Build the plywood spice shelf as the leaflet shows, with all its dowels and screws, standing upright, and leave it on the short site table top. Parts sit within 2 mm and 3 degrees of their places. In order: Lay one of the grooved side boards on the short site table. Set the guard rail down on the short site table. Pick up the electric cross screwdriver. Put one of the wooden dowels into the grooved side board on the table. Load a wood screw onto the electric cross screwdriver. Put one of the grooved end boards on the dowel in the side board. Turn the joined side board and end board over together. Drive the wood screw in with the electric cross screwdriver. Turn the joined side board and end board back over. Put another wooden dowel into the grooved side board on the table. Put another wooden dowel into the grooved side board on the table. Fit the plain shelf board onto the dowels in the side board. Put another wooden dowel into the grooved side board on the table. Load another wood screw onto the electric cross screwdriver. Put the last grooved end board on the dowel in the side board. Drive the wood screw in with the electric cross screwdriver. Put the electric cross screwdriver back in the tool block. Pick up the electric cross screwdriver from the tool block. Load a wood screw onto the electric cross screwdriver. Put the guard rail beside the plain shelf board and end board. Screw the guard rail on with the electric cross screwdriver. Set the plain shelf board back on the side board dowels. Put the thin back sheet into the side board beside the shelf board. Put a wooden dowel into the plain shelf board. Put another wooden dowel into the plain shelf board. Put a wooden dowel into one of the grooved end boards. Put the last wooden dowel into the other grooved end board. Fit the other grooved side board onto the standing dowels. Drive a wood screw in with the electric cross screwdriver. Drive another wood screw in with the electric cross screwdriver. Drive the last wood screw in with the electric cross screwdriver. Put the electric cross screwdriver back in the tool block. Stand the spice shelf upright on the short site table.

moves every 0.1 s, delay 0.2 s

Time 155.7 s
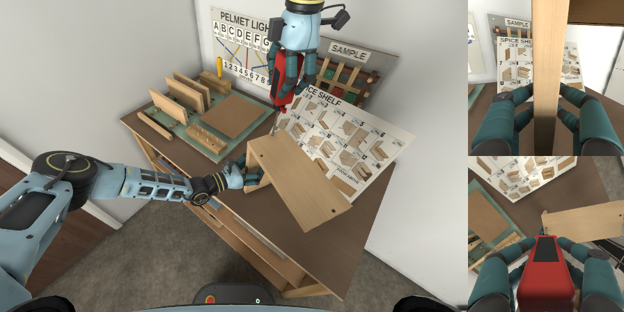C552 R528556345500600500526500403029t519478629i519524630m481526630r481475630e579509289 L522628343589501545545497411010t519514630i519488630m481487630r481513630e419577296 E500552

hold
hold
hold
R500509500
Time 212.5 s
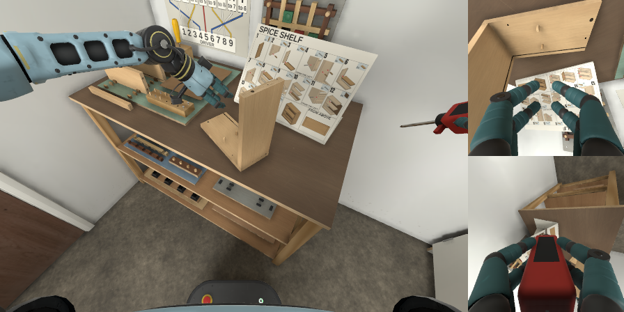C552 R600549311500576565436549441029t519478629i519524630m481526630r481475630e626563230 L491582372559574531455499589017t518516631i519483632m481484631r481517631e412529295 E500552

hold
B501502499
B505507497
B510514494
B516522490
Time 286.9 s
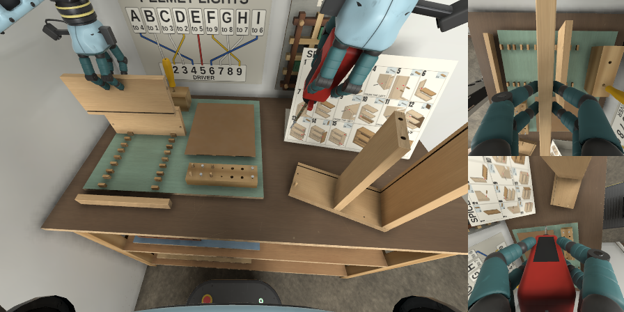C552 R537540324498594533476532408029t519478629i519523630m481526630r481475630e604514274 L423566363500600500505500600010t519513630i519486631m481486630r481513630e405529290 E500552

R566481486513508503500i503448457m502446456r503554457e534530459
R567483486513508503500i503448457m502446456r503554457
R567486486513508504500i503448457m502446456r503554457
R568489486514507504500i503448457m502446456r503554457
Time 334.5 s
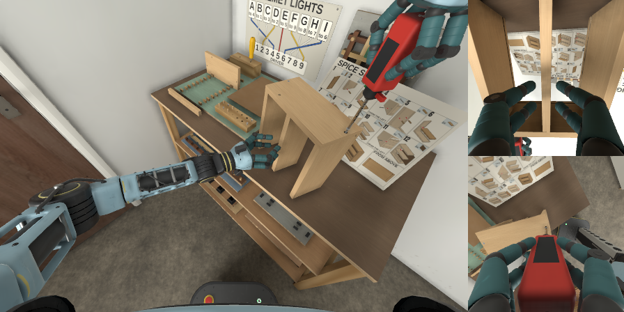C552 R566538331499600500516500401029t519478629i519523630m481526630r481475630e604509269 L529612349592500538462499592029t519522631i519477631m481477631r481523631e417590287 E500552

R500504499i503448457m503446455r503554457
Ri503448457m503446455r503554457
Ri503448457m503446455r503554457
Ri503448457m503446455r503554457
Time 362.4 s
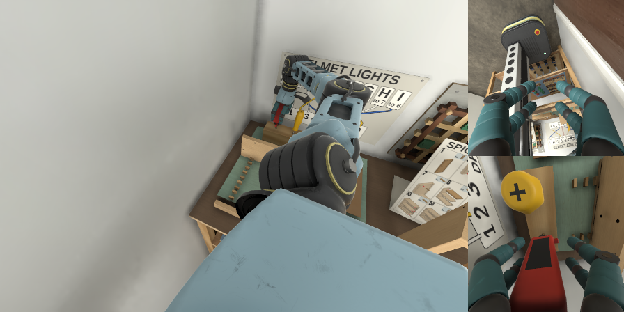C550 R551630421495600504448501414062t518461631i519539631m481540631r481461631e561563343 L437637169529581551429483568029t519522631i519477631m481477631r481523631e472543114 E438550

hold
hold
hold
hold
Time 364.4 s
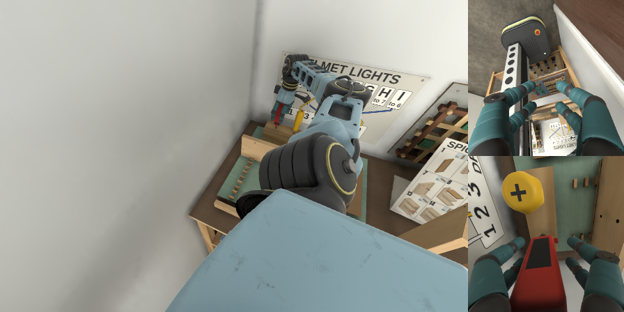C550 R551629421495600504448501414062t518461631i519539631m481540631r481461631e561564343 L437637169529581551429483568029t519522631i519477631m481477631r481523631e472544114 E438550

R500500500e501511500 L499512500e500513500
Re500506500 L499507499e500507501
L500503499
hold
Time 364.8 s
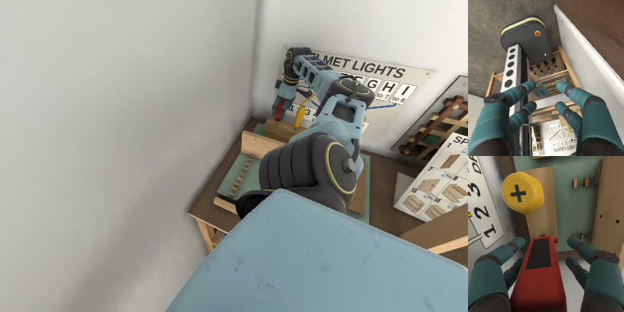C550 R551623421495600504448501414062t518461631i519539631m481540631r481461631e562563342 L437637169529581551429483568029t519522631i519477631m481477631r481523631e472543114 E438550

hold
hold
R497498503497492497500
R496497506495486495500
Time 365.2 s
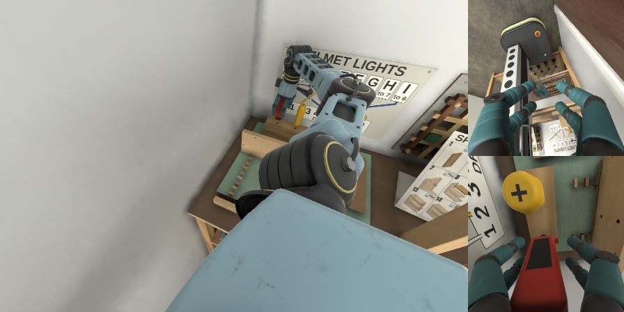C550 R551622421495600504448501414062t518461631i519539631m481540631r481461631e562562343 L437637169529581551429483568029t519522631i519477631m481477631r481523631e472543114 E438550

R497496507496487495500
hold
hold
hold
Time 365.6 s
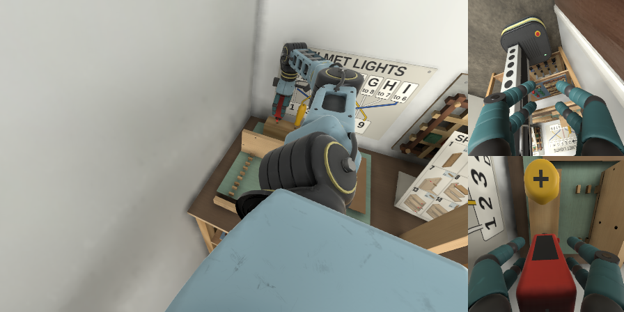C550 R550622422499600499459499409062t518461631i519539631m481540631r481461631e556558346 L437637169529581551429483568029t519522631i519477631m481477631r481523631e472543114 E438550

hold
Rt500505500i500495500m500495500r500505500
hold
Rt500505500i500495500m500495500r500505500
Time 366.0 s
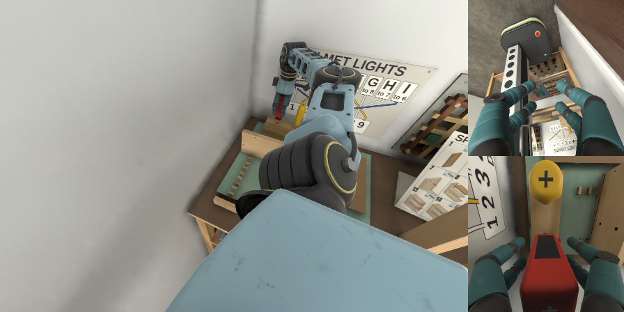C550 R550622423499600500460499408062t518461631i519539631m481540631r481461631e555557347 L437637169529581551429483568029t519522631i519477631m481477631r481523631e472543114 E438550

Rt500505500i500495500m500495500r500505500
Rt500505500i500495500m500495500r500505500
Rt500505500i500495500m500495500r500505500
Rt500505500i500495500m500495500r500505500
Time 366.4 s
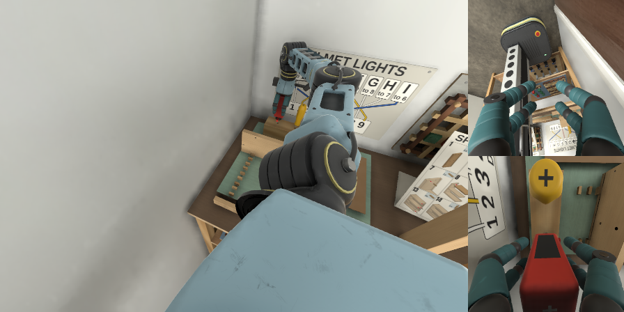C550 R550622423500600500460499408050t518468631i519533631m481534631r481466631e555557347 L437637169529581551429483568029t519522631i519477631m481477631r481523631e472543114 E438550

Rt500505500i500495500m500495500r500505500
Rt500505500i500495500m500495500r500505500
Rt500499500i500498500m500498500r500505500
Rt500499500i500500499m500500499r500502500
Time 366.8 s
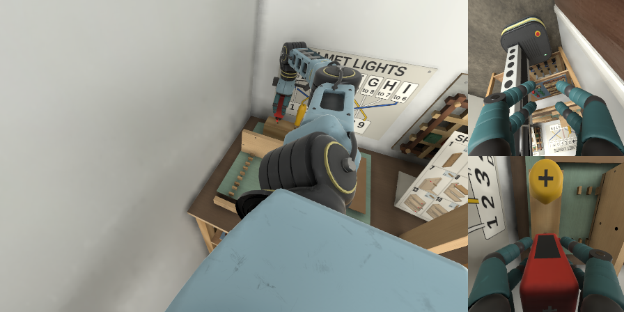C550 R550622423499600500460499408040t518473631i519529631m481529631r481471631e555557347 L437637169529581551429483568029t519522631i519477631m481477631r481523631e472543114 E438550

Rt500517495i500474492m500475492r500524492
Rt500533485i500453474m500453474r500545474
Rt500542475i500444456m500444456r500555455
hold
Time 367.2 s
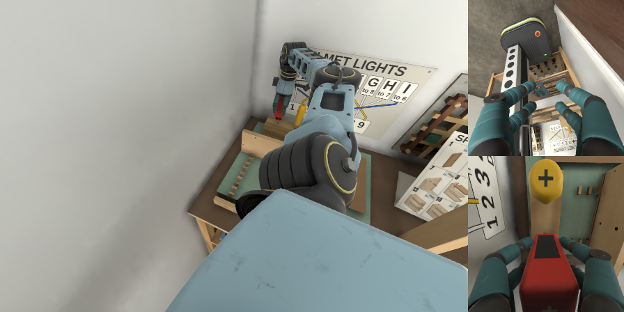C550 R550622423500600500460499408036t518474631i519527631m481527631r481474631e555557347 L437637169529581551429483568029t519522631i519477631m481477631r481523631e472543114 E438550

Rt500539477m500445456r500554457
Rt500537479i500447459m500446459r500552460
Rt500532484i500451468m500451468r500547469
Rt499528487i500456474m500455474r500543475
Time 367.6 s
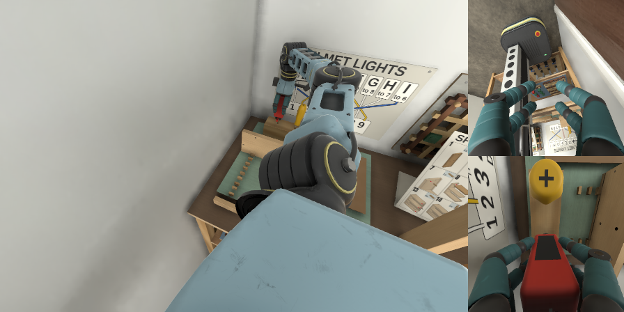C550 R550622423499600499460499408033t519476630i519526631m481526631r481476630e555557347 L437637169529581551429483568029t519522631i519477631m481477631r481523631e472543113 E438550

hold
hold
hold
hold
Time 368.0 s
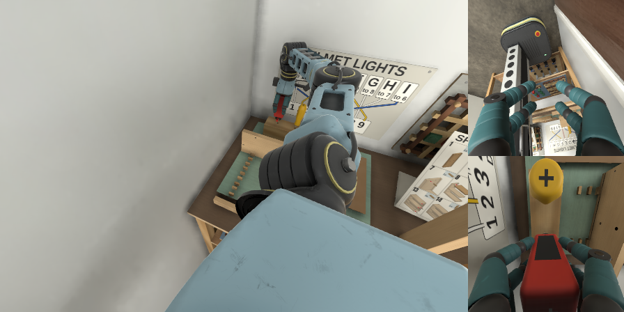C550 R550622423499600499460499408034t519476630i519526631m481527631r481475630e555557347 L437637169529581551429483568029t519522631i519477631m481477631r481523631e472543114 E438550

hold
hold
hold
hold
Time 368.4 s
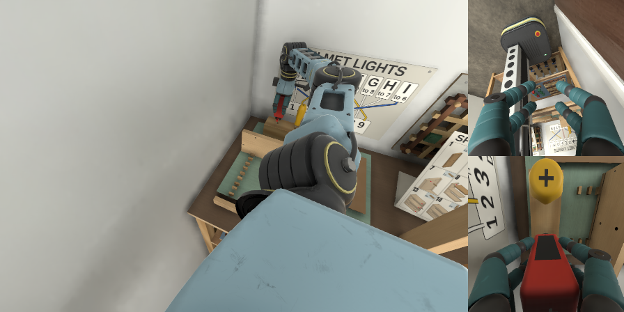C550 R550622423499600499460499408034t519476630i519526631m481527631r481475630e555557347 L437637169529581551429483568029t519522631i519477631m481477631r481523631e472543114 E438550

hold
hold
hold
hold
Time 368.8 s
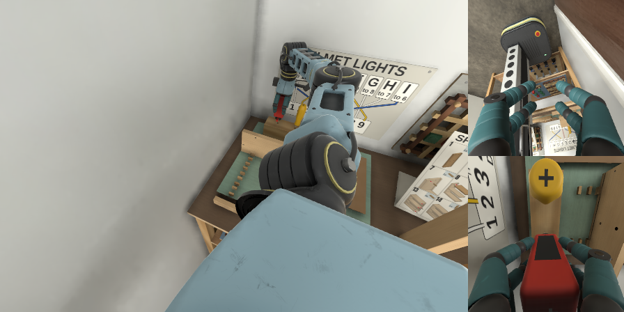C550 R550622423499600499460499408034t519476630i519526631m481527631r481475630e555557347 L437637169529581551429483568029t519522631i519477631m481477631r481523631e472543114 E438550

hold
hold
hold
hold
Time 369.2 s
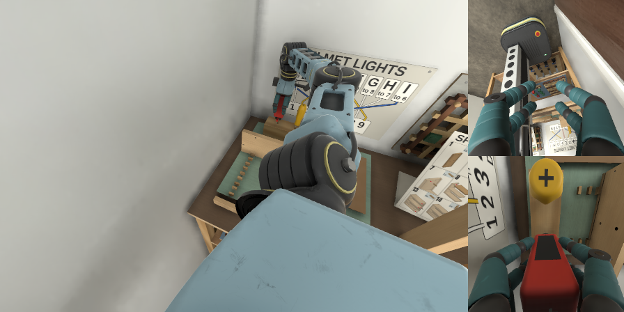C550 R550622423499600499460499408034t519476630i519526631m481527631r481475630e555557347 L437637169529581551429483568029t519522631i519477631m481477631r481523631e472543114 E438550

hold
Rt500518494i500470488m500470488r500529488
Rt500503499i500495499m500495499r500505499
Rt500498500i500502500m500502500r500498500
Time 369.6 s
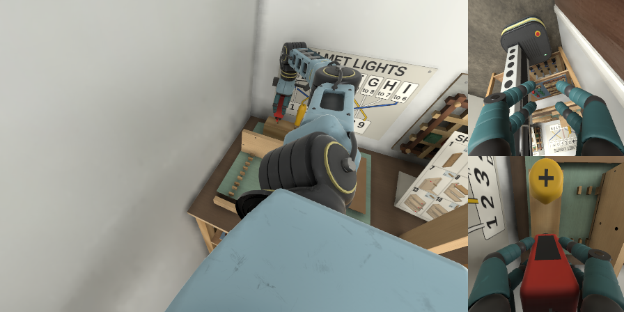C550 R550622423499600499460499408034t519476630i519526631m481527631r481475630e555557347 L437637169529581551429483568029t519522631i519477631m481477631r481523631e472543114 E438550

Rt500497500i500504500m500504500r500497500
Rt500494500i500506500m500506500r500494500
Rt500493501i500506500m500506500r500493500
Ri500504500m500503500
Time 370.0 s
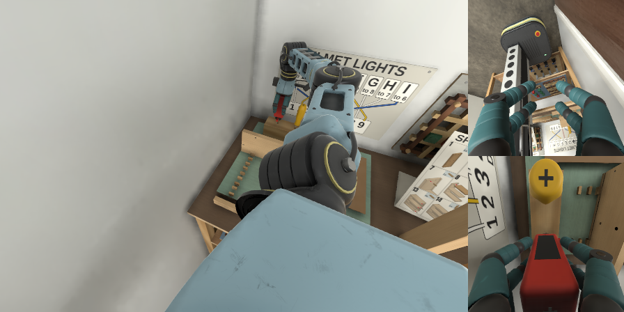C550 R550622423499600500460499408040t519473630i519529631m481529631r481473631e555557347 L437637169529581551429483568029t519522631i519477631m481477631r481523631e472543114 E438550

Rr500497500
hold
R499499499t499500500
R498499500
hold
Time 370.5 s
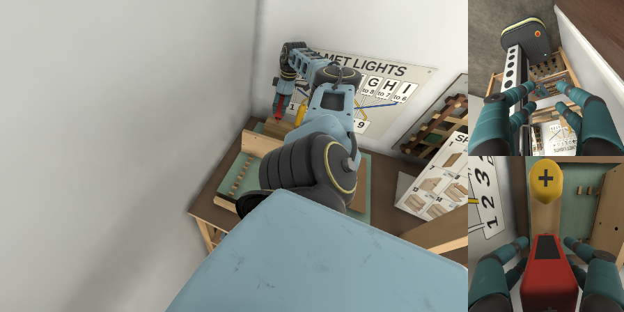C550 R550622423499600500460499408051t519466631i519534631m481534631r481467631e555557347 L437637169529581551429483568029t519522631i519477631m481477631r481523631e472543114 E438550

hold
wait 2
Rt500505500i500495500m500495500r500505500
hold
Rt500505500m500495500
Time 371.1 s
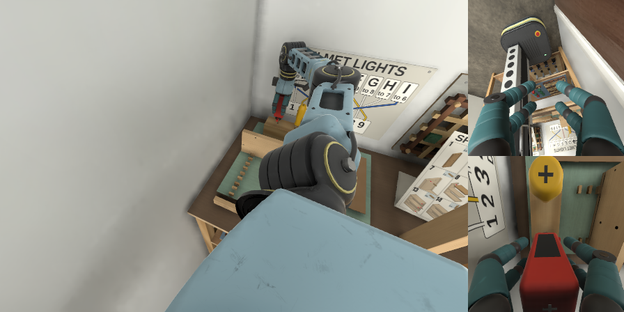C550 R550622423500600500460499408051t518466631i519534631m481534631r481467631e555557347 L437637169529581551429483568029t519522631i519477631m481477631r481523631e472543114 E438550

Rt500505500i500495500m500495500r500505500
Rt500505500i500495500m500495500r500505500
Rt500505500m500495500
Rt500504499i500493499m500493499r500506499
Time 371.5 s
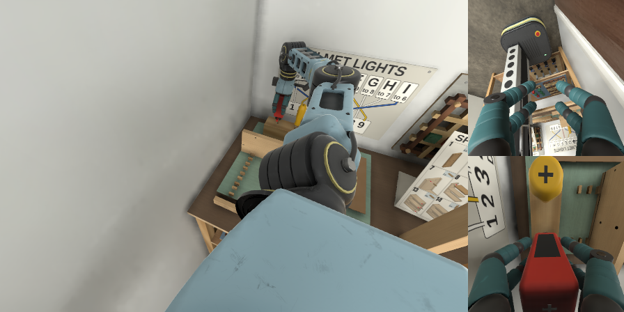C550 R550622423499600500460499408041t518472631i519529631m481529631r481471631e555557347 L437637169529581551429483568029t519522631i519477631m481477631r481523631e472543114 E438550

Rt500521492i500468487m500468487r500531487
Rt500535482i500449468m500450468r500549468
Rt500541476i500444456m500445456r500554457
Rt500539478i500445458m500446459r500552460
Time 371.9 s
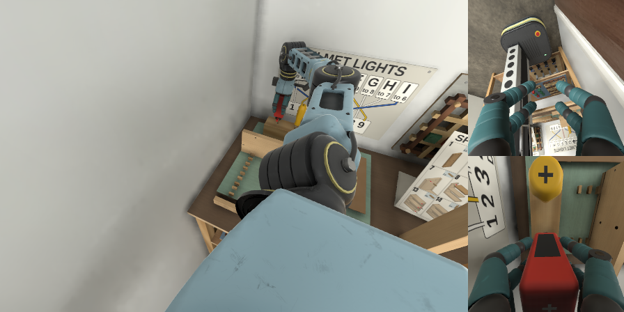C550 R550622423499600500460499408037t518474631i519527631m481527631r481474631e555557347 L437637169529581551429483568029t519522631i519477631m481477631r481523631e472543114 E438550

Rt500533483i500450467m500451468r500546470
Rt500528487i500455474m500457475r500540477
hold
hold
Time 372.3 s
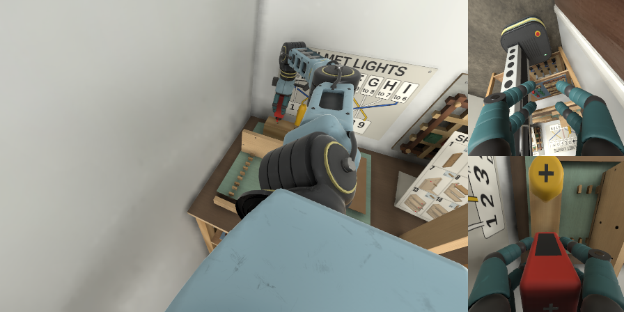C550 R550622423499600499460499408034t519476630i519526631m481525630r481477630e555557347 L437637169529581551429483568029t519522631i519477631m481477631r481523631e472543113 E438550

hold
hold
hold
hold
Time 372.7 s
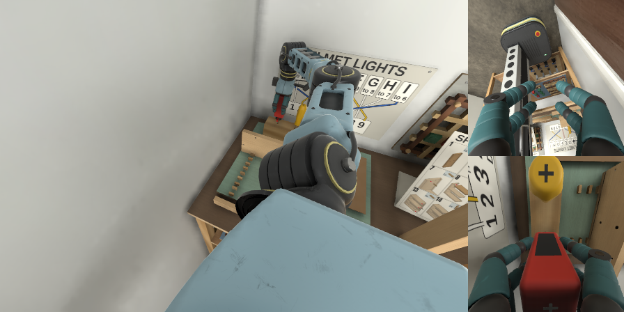C550 R550622423499600499460499408035t519476630i519527631m481525630r481477630e555557347 L437637169529581551429483568029t519522631i519477631m481477631r481523631e472543113 E438550

hold
hold
hold
hold
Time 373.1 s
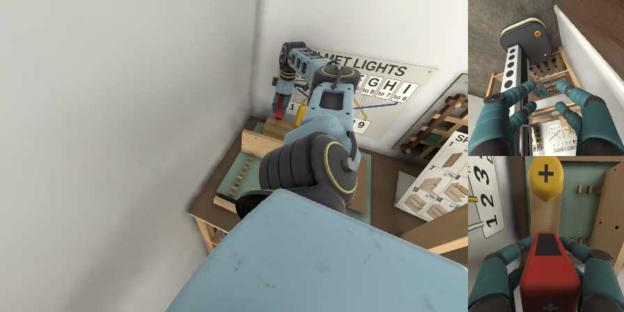C550 R550622423499600499460499408035t519476630i519527631m481525630r481477630e555557347 L437637169529581551429483568029t519522631i519477631m481477631r481523631e472543113 E438550

hold
hold
hold
hold
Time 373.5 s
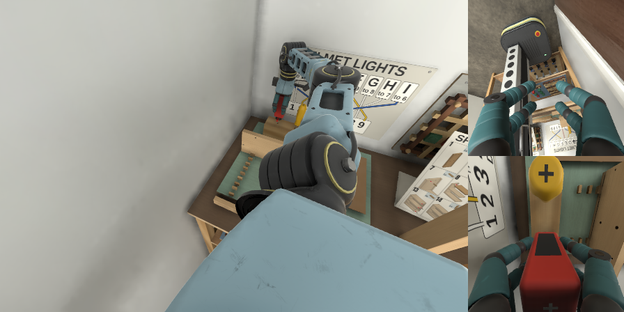C550 R550622423499600499460499408035t519476630i519527631m481525630r481477630e555557347 L437637169529581551429483568029t519522631i519477631m481477631r481523631e472543113 E438550

hold
Rt499524491i500462481m500464482r500534484
Rt500509498i500484496m500485496r500514496
Rt500499500i500501500m500501500r500499500
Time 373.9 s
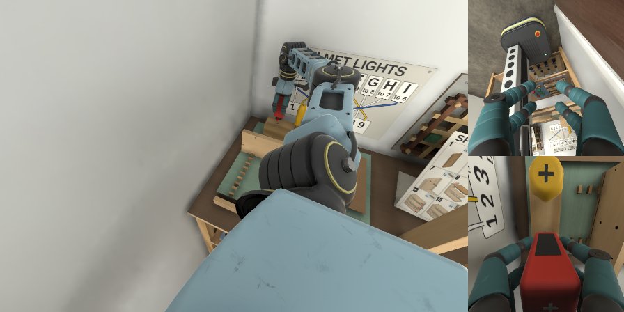C550 R550622423499600499460499408035t519476630i519527631m481525630r481477630e555557347 L437637169529581551429483568029t519522631i519477631m481477631r481523631e472543113 E438550

Rt500497500i500503500m500503500r500497500
Rt500496500i500505500m500504500r500496500
Rt500494500i500506500m500506500r500493500
Rt500494500m500506500r500492500
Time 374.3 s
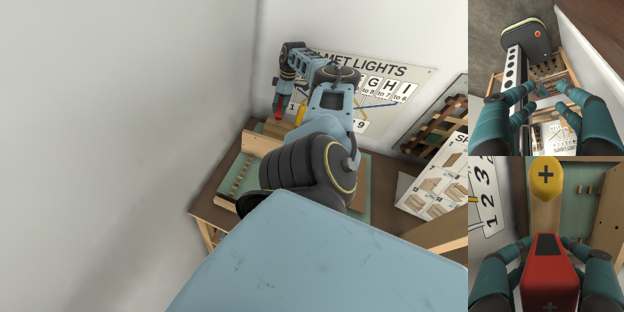C550 R550622423499600500460499408038t519474630i519528631m481527631r481474630e555557347 L437637169529581551429483568029t519522631i519477631m481477631r481523631e472543114 E438550

Ri500502500m500504500r500495500
Rt500498501
R501499498e502497501
R502499498
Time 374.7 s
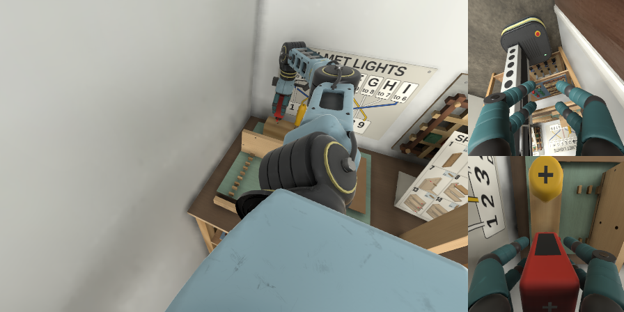C550 R550622423499600500460499408050t519468630i519534631m481533631r481468630e555557347 L437637169529581551429483568029t519522631i519477631m481477631r481523631e472543114 E438550

hold
Rr500500501
hold
hold
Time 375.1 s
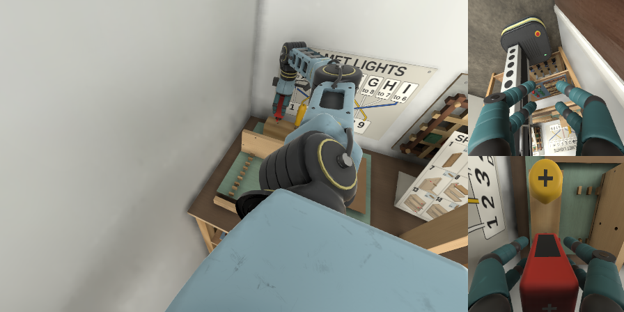C550 R550622423499600500460499408051t519466631i519534631m481533631r481467630e555556347 L437637169529581551429483568029t519522631i519477631m481477631r481523631e472543114 E438550

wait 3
Rt499505500i500495500m500495500r500505500
hold
Rt500505500i500495500r500505500
Rt500505500i500495500m500495500r500506500
Rt500505500i500495500m500495500r500506500
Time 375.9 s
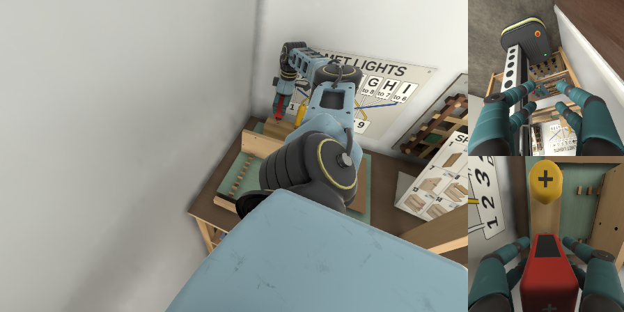C550 R550622423499600500460499408045t518470631i519531631m481531631r481469631e555556347 L437637169529581551429483568029t519522631i519477631m481477631r481523631e472543114 E438550

Rt500506500i500498500r500502500
Rt500509497i500486496m500487497r500514496
R500500498t500525490i500462483m500463484r500538482
Rt500538478i500446462m500447463r500553461
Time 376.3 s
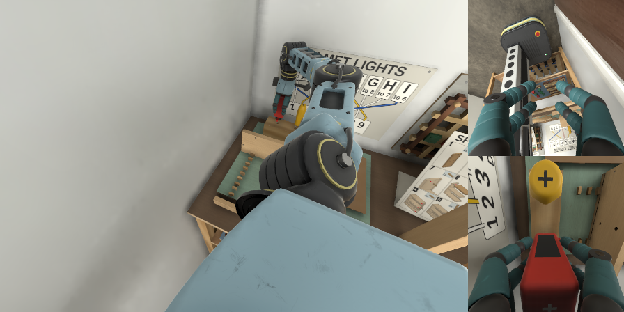C550 R550622423499600500460499408039t518473632i519529631m481528631r481473632e555556347 L437637169529581551429483568029t519522631i519477631m481477631r481523631e472543114 E438550

Rt500540475i500444455m500445456r500555455
Rt500539477m500446457
hold
Rt499537478m500447458
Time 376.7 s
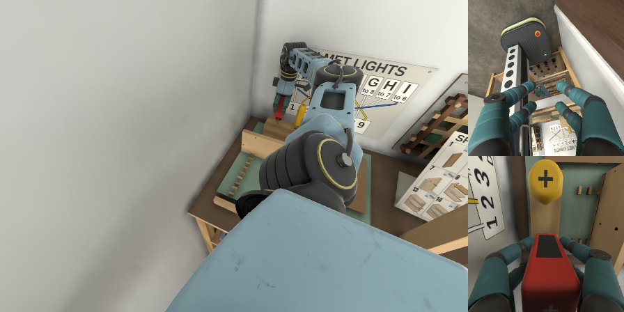C550 R550622422499600500460499408034t519477630i519527631m481525631r481475631e555557347 L437637169529581551429483568029t519522631i519477631m481477631r481523631e472543113 E438550

hold
hold
hold
hold
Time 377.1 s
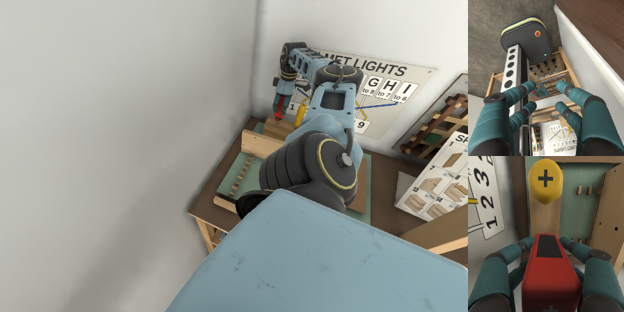C550 R550622422499600500460499408034t519477630i519527631m481525630r481475631e556557347 L437637169529581551429483568029t519522631i519477631m481477631r481523631e472543113 E438550

hold
hold
hold
hold
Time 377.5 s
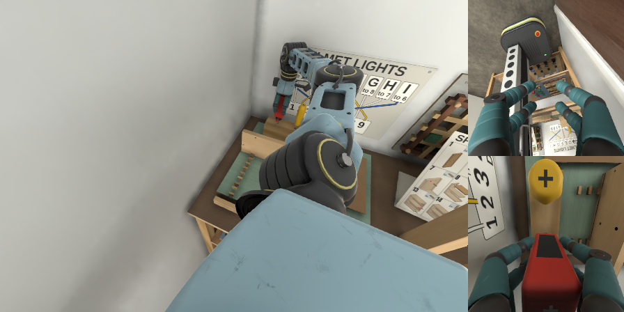C550 R550622422499600500460499408034t519477630i519527631m481525630r481475631e556557347 L437637169529581551429483568029t519522631i519477631m481477631r481523631e472543113 E438550

hold
hold
hold
hold
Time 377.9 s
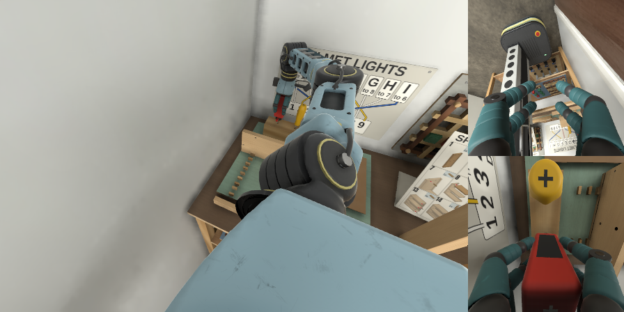C550 R550622422499600500460499408034t519477630i519527631m481525630r481475631e556557347 L437637169529581551429483568029t519522631i519477631m481477631r481523631e472543113 E438550

hold
hold
hold
hold
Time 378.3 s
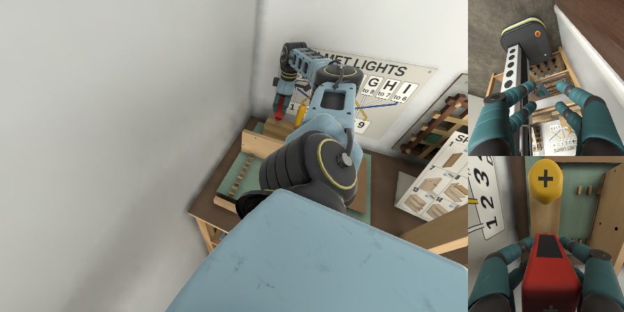C550 R550622422499600500460499408034t519477630i519527631m481525630r481475631e556557347 L437637169529581551429483568029t519522631i519477631m481477631r481523631e472543113 E438550

hold
hold
hold
hold
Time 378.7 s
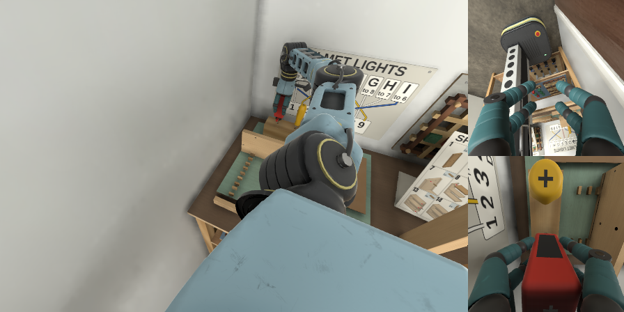C550 R550622422499600500460499408034t519477630i519527631m481525630r481475631e556557347 L437637169529581551429483568029t519522631i519477631m481477631r481523631e472543113 E438550

hold
hold
hold
hold
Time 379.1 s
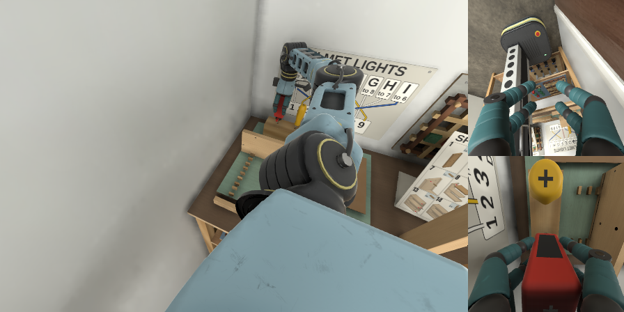C550 R550622422499600500460499408034t519477630i519527631m481525630r481475631e556557347 L437637169529581551429483568029t519522631i519477631m481477631r481523631e472543113 E438550

hold
hold
hold
hold
